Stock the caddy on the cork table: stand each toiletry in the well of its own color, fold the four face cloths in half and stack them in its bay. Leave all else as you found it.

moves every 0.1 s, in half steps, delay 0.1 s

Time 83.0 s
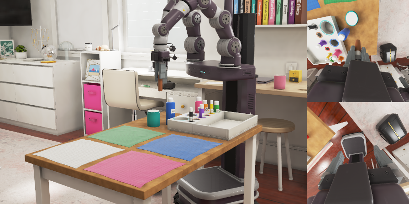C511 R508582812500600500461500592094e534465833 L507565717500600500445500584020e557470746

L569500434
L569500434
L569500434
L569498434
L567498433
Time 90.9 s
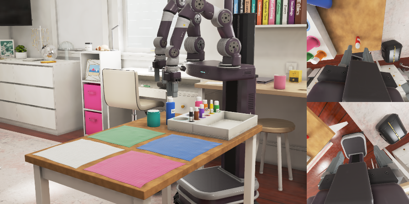C511 R508582812500600500461500592094e534465833 L522594747500600500445500583036e553475756

L502518501
L502526501
L502534501500502500500
L502540501
L503536500
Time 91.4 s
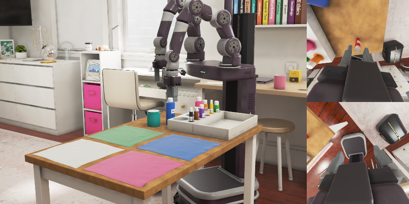C511 R508582812500600500461500592094e534465833 L522602747501600500445500584036e549480755

L501530498
L502522501
L502512501
L502504501
hold
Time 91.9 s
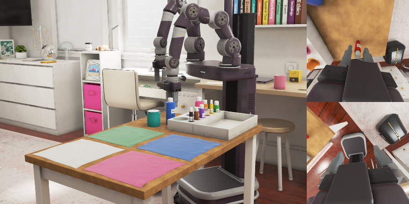C511 R508582812500600500461500592094e534465833 L522607747500600500445500584036e546484754

hold
L502498501500500500497
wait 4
L502498501500500500497
hold
L502498501500500500497
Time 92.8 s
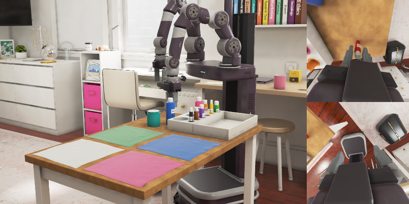C511 R508582812500600500461500592094e534465833 L522607747501600500445500584030e546484754

hold
L500500500500500500497
hold
L502498501500500500497
hold
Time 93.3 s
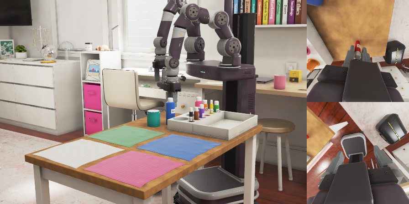C511 R508582812500600500461500592094e534465833 L522607747501600500445500584024e546484754

L503498500500500500497
hold
L502498501499500502497
hold
hold
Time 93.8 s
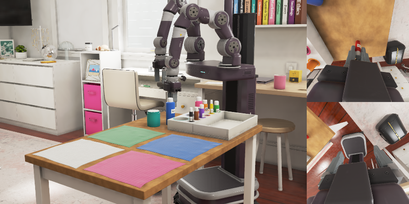C511 R508582812500600500461500592094e534465833 L522607747500600500445500584018e546484754

hold
hold
L500492500
L500482500
L502468501
L503454502
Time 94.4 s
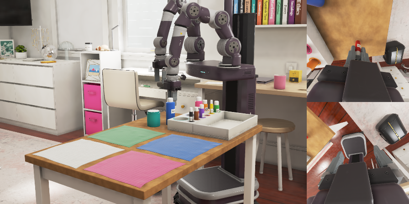C511 R508582812500600500461500592094e534465833 L522604747500600500445500584018e548482754

L502436501
L502422501
L503414500501500498500
L503410500
L505408496
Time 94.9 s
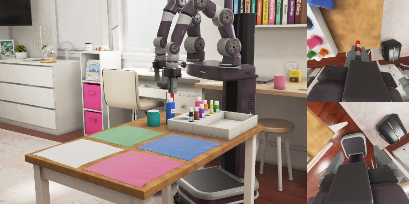C511 R508582812500600500461500592094e534465833 L522584747500600500445500584018e560469758

L510414490
L526432470
L543456450
L554478435
L557494430
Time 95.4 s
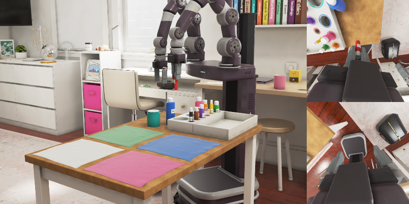C511 R508582812500600500461500592094e534465833 L529569737500600501445499584018e573461757

L558500428
L558500428
L558500428
L560500430
L561500428
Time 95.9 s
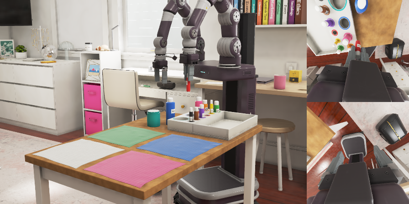C511 R508582812500600500461500592094e534465833 L544569719499600501445499584018e579460750

L558498428
L558500428
L557506430
L550528440
L540552455
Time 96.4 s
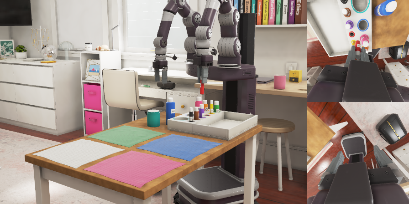C511 R508582812500600500461500592094e534465833 L558572701499600501445499584018e582463740

L523572475
L510578490
L503570500
L502556501
L500538503
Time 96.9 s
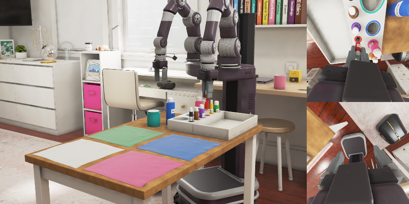C511 R508582812500600500461500592094e534465833 L561588697500600501445499584018e579471730

L500522503
hold
hold
hold
L502502504
L502506504
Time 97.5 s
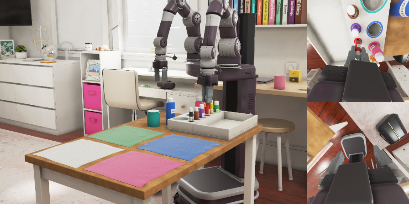C511 R508582812500600500461500592094e534465833 L560592698500600501445500584018e577474727

L502508504
L500508503
L500510503
L502512501
L502512501
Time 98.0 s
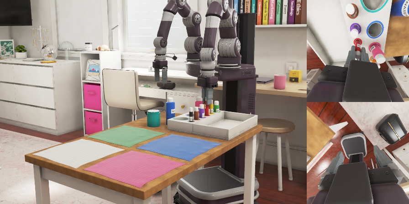C511 R508582812500600500461500592094e534465833 L560595698500600501445499584018e576476726

L502514501
L500520503
L500524503
L500524503
L502522501
